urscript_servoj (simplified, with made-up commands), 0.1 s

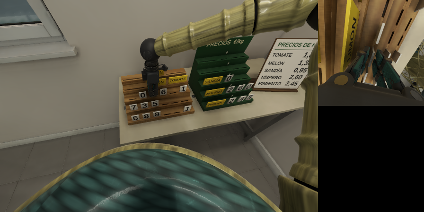R joints 118 6 68 109 -66 -65 -28, 551 198 128, -1 0 -100, -87 -50 0, 20. Torso joints 542. Base. Head 18 53. Camera 121 23 602, 57 19 -80, 31 -95 0
servoj([2.0678, 0.1115, 1.1918, 1.9030, -1.1591, -1.1396, -0.4931])
rq_move(210)
set_torso([0.542])
set_base([0.000, 0.000, 0.0000])
set_head([0.3146, 0.9242])

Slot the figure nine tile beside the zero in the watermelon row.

servoj([2.0722, 0.1125, 1.1906, 1.9080, -1.1656, -1.1342, -0.4877])
rq_move(255)
set_head([0.3157, 0.9226])
